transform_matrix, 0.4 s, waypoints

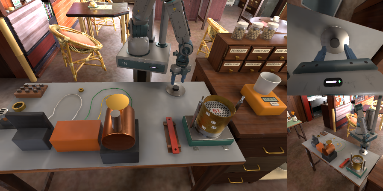R 269 295 72, 0 0 -100, -56 83 -1, 60. Base. Camera 1046 225 659, -71 -12 -69, -20 98 3
matrix: -0.829 -0.559 0.004 0.269 -0.559 0.829 -0.004 0.295 -0.001 -0.006 -1.000 0.072; gripper: 0.060
base: 0.000 0.000 0.000

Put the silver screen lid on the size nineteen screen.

matrix: -0.829 -0.560 0.004 0.268 -0.560 0.829 -0.004 0.293 -0.001 -0.006 -1.000 0.027
